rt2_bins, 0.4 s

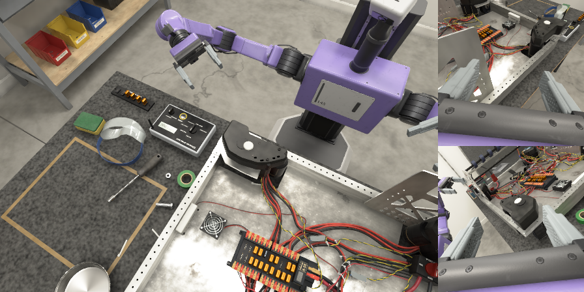R 448 -409 258, 45 87 -17, 82 -48 -31, 94. L 415 192 278, 61 -67 -41, -77 -61 -15, 94. Camera 905 -90 845, -40 -25 -88, -49 87 -2

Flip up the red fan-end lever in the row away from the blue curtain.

0 128 128 154 128 128 128 0 128 128 154 128 128 128 0
